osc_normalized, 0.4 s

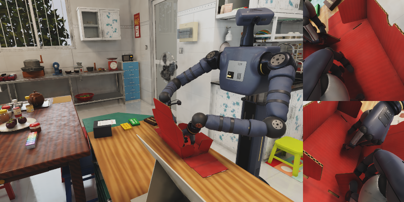R 518 -94 788, 19 0 -98, 8 100 2, 0, tips 19 38 104, 19 53 110, 6 45 63, -10 42 56, -22 42 51. L 488 39 753, 1 3 -100, -5 100 3, 30, tips 15 -16 120, 16 -78 119, 6 -45 62, -10 -43 56, -22 -42 51. Base. Camera 1054 769 1299, -42 -86 -29, -89 45 -3

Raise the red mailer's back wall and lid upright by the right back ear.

[-0.012, 0.005, -0.081, 0.000, 0.000, 0.000, 1.00, 0.006, 0.004, -0.001, 0.003, 0.003, 0.005, 0.000, 0.000, 0.000, -0.002, 0.008, -0.006, 0.000, 0.000, 0.000, 0.014, -0.039, 0.153, -0.004, 0.006, 0.021, 0.30, 0.000, 0.000, 0.000, 0.000, 0.000, 0.000, 0.000, 0.000, 0.000, 0.000, 0.000, 0.000, 0.000, 0.000, 0.000, 0.000, 0.000, 0.000]
